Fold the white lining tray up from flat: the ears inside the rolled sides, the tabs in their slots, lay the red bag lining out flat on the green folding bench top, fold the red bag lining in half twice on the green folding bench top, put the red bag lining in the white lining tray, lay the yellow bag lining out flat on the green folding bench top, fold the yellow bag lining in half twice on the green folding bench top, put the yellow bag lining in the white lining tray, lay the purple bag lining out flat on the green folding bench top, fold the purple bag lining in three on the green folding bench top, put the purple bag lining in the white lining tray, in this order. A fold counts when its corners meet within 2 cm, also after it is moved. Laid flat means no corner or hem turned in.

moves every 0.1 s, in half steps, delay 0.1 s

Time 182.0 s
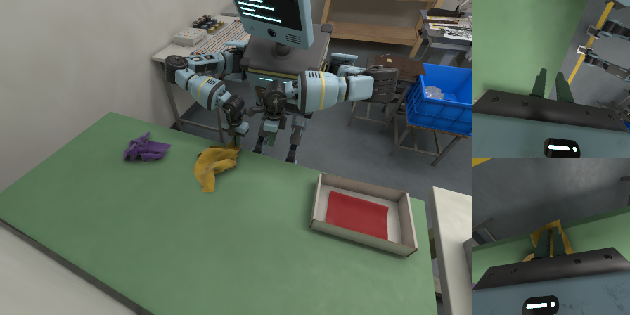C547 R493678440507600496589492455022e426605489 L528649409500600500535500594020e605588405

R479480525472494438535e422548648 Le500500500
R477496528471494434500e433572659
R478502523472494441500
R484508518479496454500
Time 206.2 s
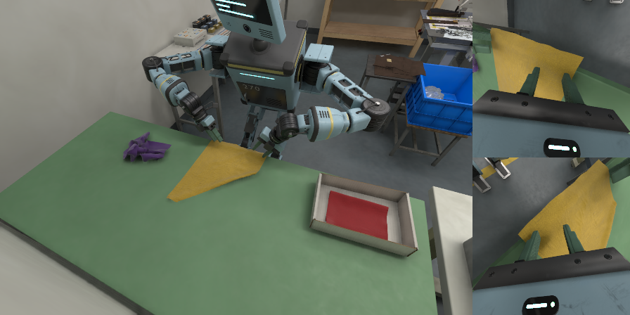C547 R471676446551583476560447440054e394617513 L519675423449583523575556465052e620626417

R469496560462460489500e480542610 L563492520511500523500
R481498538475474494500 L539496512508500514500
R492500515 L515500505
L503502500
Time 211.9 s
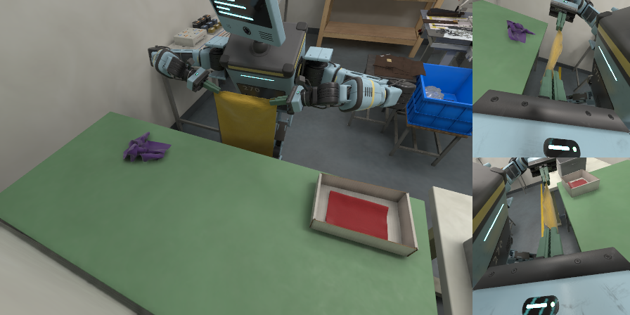C547 R477632468586535461456509411002e389621554 L529631443415535539538490592002e651621440

R496632496531512492500e501526499 L499632496527488482500e501522499
R495624491536516491500e499522490 L499624493530484477500
R492614486544522491500e499518476 L495612486536478471500
R488598476563530490500 L489596474546470462500
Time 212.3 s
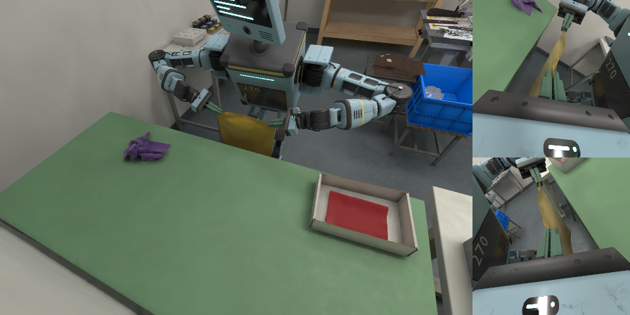C547 R476656467584538462449532420002e389626553 L529655442416538538526468591002e651625439

R483578464574536491500 L485580464555464451500
R479560454575540492500 L482560454555462448500
R476546448569540495500 L477546447550462450500e450482453
R473530443559536499500e503472431 L475532441541464456500e445476453
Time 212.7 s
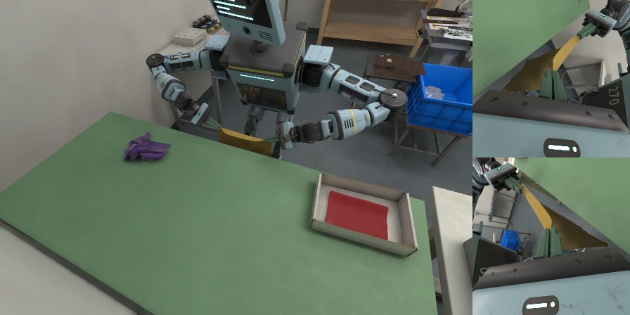C547 R472673458576554465436570468002e388626539 L524671432423554534482430569002e641626429

R471518440550532500500e505470432 L473520440532468461500e449474460
R471510437538526500500e509478439 L474512437525474471500e449480463
R471508437530522499500e510484444 L472508436520478478500
R472504438520516498500 L472504438515484486500
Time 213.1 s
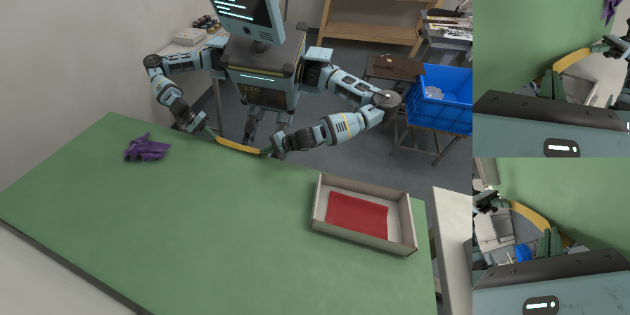C547 R466676444570564468433574503002e390621526 L519675419430564532454425548002e630622421

R473502443514512498500 L473504443510488490500
R480502456509508497500 L479502454507492493500
R487500468506506497500 L487500468504494496500
R493500484 L493500484
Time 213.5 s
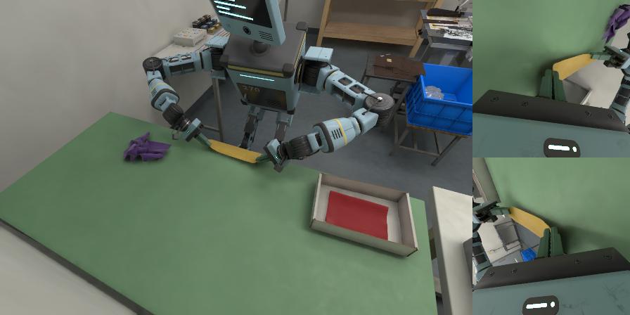C547 R461677434569565469435575513002e392622519 L514675409432566531447426540002e623622417

L499500496500498500500
L500500500
hold
hold
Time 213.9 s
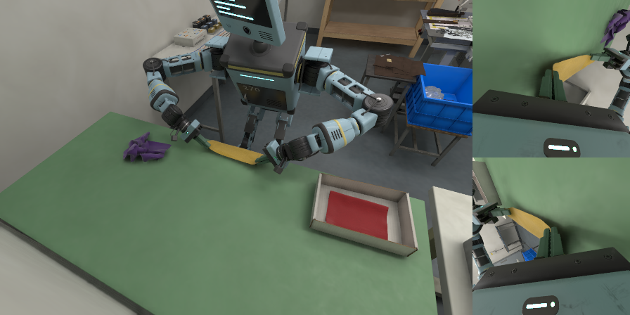C547 R461677434569565469435575514002e392622519 L514675408431566531446426540002e622622417

B503500500
B511500500
B525500500
B540500500
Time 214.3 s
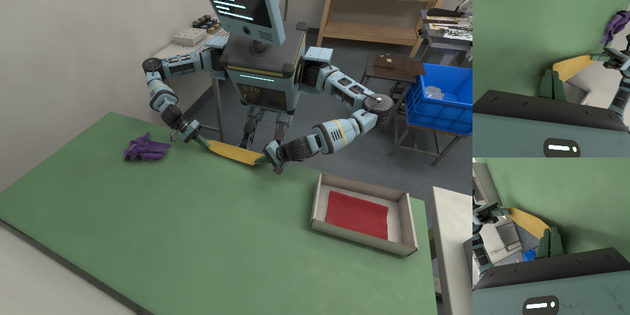C547 R460676432569565469435575513002e391622517 L513675406431566530446426540002e622622416

R496504493503500500500 B551500499
B557500499
B560500500
B558499500
